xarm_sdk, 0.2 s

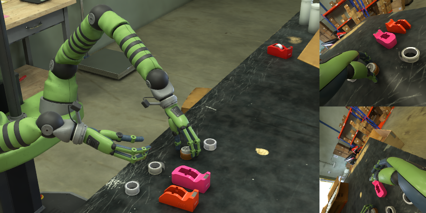R 791 -224 225, 38 91 -17, 84 -42 -36, 22, tips 20 67 141, 23 104 144, 6 102 144. L 772 47 21, 0 0 -100, -98 19 0, 64, tips 16 -42 146, 23 -120 141, 6 -121 144. Camera 1527 -1199 986, -48 73 -48, 84 54 -3
right.set_servo_cartesian([791.4, -224.0, 225.1, -115.0, -66.9, 0.4])
right.set_gripper_position(156)
right.move_thumb(20.5, 66.5, 140.9)
right.move_index(23.1, 104.0, 143.8)
right.move_middle(6.3, 102.4, 143.7)
left.set_servo_cartesian([771.7, 47.4, 21.3, -179.8, 0.0, -101.2])
left.set_gripper_position(457)
left.move_thumb(16.5, -41.8, 146.2)
left.move_index(23.4, -119.9, 141.2)
left.move_middle(6.4, -120.7, 143.7)

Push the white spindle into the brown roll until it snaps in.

right.set_servo_cartesian([791.3, -224.2, 225.1, -115.1, -66.9, 0.5])
right.set_gripper_position(158)
right.move_thumb(20.7, 66.8, 140.9)
right.move_index(23.2, 104.2, 143.8)
right.move_middle(6.2, 102.4, 143.7)
left.set_gripper_position(181)
left.move_thumb(21.7, -74.3, 138.0)
left.move_index(23.4, -108.2, 144.1)
left.move_middle(6.4, -108.0, 145.6)
